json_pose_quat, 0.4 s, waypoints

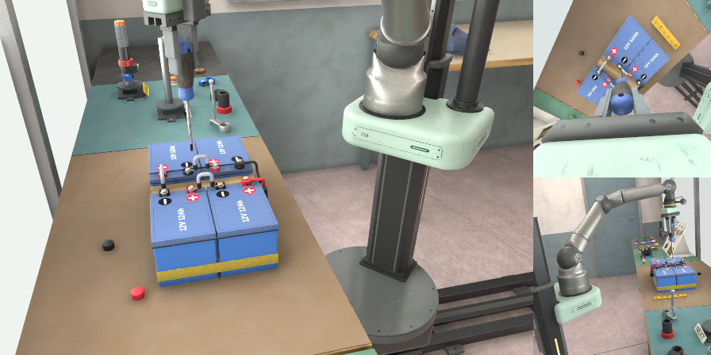R 572 -185 1083, 0 0 -100, -100 -6 0, 32. Camera 1133 392 1312, -70 -51 -50, -58 81 -1
{"arm": {"position": [0.572, -0.185, 1.083], "rotation": [0.001, -0.728, 0.685, 0.000], "gripper": 0.032}}

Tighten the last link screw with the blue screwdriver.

{"arm": {"position": [0.564, -0.176, 1.083], "rotation": [0.000, -0.948, 0.318, 0.001], "gripper": 0.001}}
